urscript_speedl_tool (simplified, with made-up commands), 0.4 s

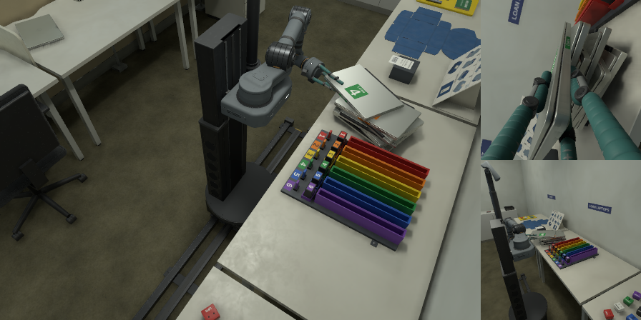R 472 1074 1264, 63 0 -77, -67 50 -55, 31. Base. Camera 1192, 0 79 61, 100 0 0

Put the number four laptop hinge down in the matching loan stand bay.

speedl(in_tool([0.095, -0.071, 0.047, 0.06, -0.17, -0.17]), a=5)
rq_move(255)
set_base([0.000, 0.000, 0.000])
